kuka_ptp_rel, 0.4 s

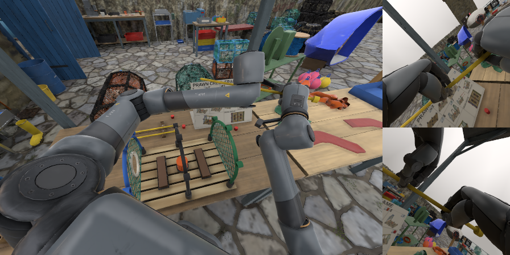R joints 18 12 -23 112 -40 -40 46, 657 -112 379, 87 0 -49, 49 5 87, 0, tips 17 43 121, 24 52 124, 6 52 123, -13 49 120. L joints 67 41 -55 109 22 -82 68, 656 11 383, 41 0 -91, -91 9 -41, 5, tips 17 -35 123, 24 -56 124, 6 -56 125, -13 -54 121. Torso joints 703. Base. Camera 122 33 656, 61 28 -74, 42 -91 0

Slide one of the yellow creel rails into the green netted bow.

R: GRIP(13.1)
R: SET_thumb({thumb_x -1.9, thumb_y -22.4, thumb_z 6.0})
R: SET_index({index_x 1.9, index_y 17.7, index_z 4.2})
R: SET_middle({middle_x 0.0, middle_y 11.5, middle_z 2.0})
R: SET_ring({ring_x -1.5, ring_y 12.2, ring_z 0.0})
L: GRIP(0.0)
